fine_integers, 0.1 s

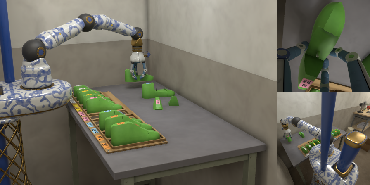R 657 213 921, 1 0 -100, -12 -99 0, 41, tips 0 -45 148, 14 15 147, -16 13 147. Base. Camera -111 -1886 1456, 33 90 -27, 94 -35 -2
65674,21274,92107,-31317,1883,-118,4141,0,-4535,14799,1364,1464,14715,-1596,1326,14719,0,0,0

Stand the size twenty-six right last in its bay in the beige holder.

62650,16912,96678,-31412,1750,-89,2668,0,-1978,14196,708,-337,14074,-933,-301,14124,-2,-3,0
